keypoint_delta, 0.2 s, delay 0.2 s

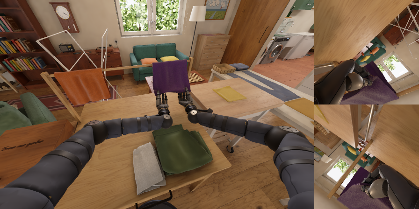R 195 395 596, -7 -56 82, -5 83 56, 0, tips 15 39 125, 21 51 126, 6 51 126, -12 47 122, -28 49 109. L 9 394 559, -7 -56 83, 5 -83 -55, 0, tips 17 -42 126, 22 -55 127, 8 -50 127, -13 -49 123, -28 -49 109. Base. Head 0 41. Camera 1437, 0 66 75, 100 0 0

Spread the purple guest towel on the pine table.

R500500500500496498500504503t504539479i498478489m499489493r500501500l500500500 L500500500499500500499500500t503458478i496524489m497513493r501502499l500500500 B500500500
